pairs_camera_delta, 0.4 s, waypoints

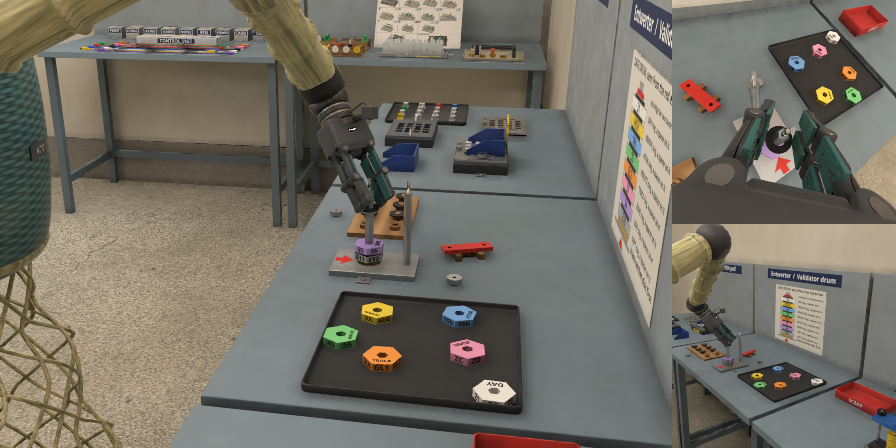R 63 -50 1383, 39 89 -25, -82 21 -53, 35. Base. Camera 591, -1 -93 -36

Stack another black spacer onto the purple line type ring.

position x=-1 y=+54 z=+21 rotation rx=+0.1 ry=-0.2 rz=+0.1 grip=-10 | base forward=+0 left=+0 turn_left=+0.0
